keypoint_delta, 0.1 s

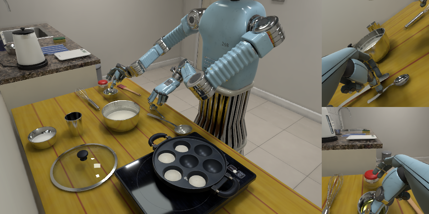R -293 575 1238, -60 78 -19, -33 -2 94, 106, tips 16 28 127, 26 150 128, 6 150 127, -9 63 72, -21 61 63. L -13 621 1056, -5 100 6, 80 0 60, 21, tips 17 -70 127, 26 -107 127, 6 -108 127, -10 -63 71, -21 -61 63. Camera 1458, 0 52 86, 100 0 0

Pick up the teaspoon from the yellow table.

R503506505492495496501501508t500500500i500501500m500500500r500500500l501500500 L501501500499500501499500501t500500500i500500500m500500500r500500500l501500500
